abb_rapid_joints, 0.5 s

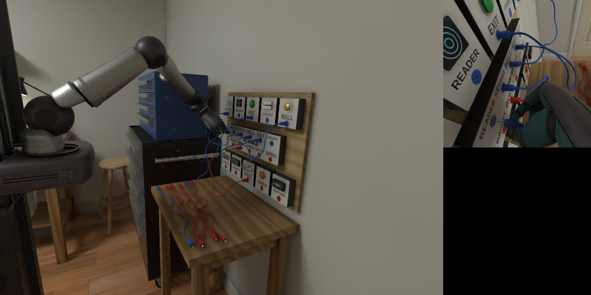R joints 0 55 44 73 92 -72 -1, 723 152 291, 73 13 -67, -5 -97 -25, 1, tips 14 35 124, 16 56 125, 7 45 62, -10 43 56, -22 42 51. Torso joints 729. Base. Camera 200 -785 456, 46 86 -23, 89 -46 4
MoveAbsJ [-0.2,54.6,44.1,73.2,92.3,-72.5,-0.6], vmax, fine, tool0;
g_MoveTo 0.9;
Set_thumb [14.1,34.8,124.2];
Set_index [16.0,56.0,125.4];
Set_middle [6.6,45.2,62.5];
Set_ring [-10.4,43.0,55.7];
Set_little [-22.0,42.0,50.7];
Set_torso [728.9];
Set_base [0.0,0.0,0.0];

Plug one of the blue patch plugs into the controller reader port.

MoveAbsJ [0.0,54.5,44.4,73.2,92.7,-72.5,-1.2], vmax, fine, tool0;
g_MoveTo 0.0;
Set_thumb [17.2,44.9,122.2];
Set_index [18.2,46.9,122.3];
Set_middle [6.6,45.2,62.4];
Set_ring [-10.6,42.7,55.8];
Set_little [-21.6,41.9,50.7];
Set_base [-0.1,0.0,0.0];
